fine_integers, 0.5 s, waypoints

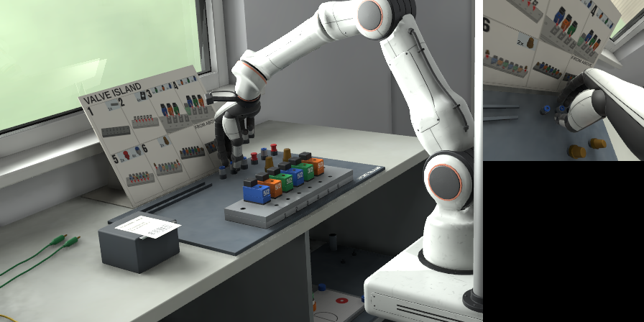R 743 -114 43, 1 0 -100, 87 -50 1, 27, tips 21 42 176, 33 91 178, 9 91 178, -14 57 94, -30 56 84. Base. Camera -564 1422 656, 61 -74 -29, -78 -62 -8
74294,-11434,4293,27178,15747,142,2700,2118,4243,17640,3336,9072,17824,891,9073,17783,-1430,5685,9374,-3032,5565,8430,0,0,0

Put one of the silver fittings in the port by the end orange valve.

74285,-11428,4256,27179,15738,147,1492,2118,4743,17640,3339,8290,17834,889,8396,17787,-1421,5691,9337,-2990,5569,8434,1,-9,-1
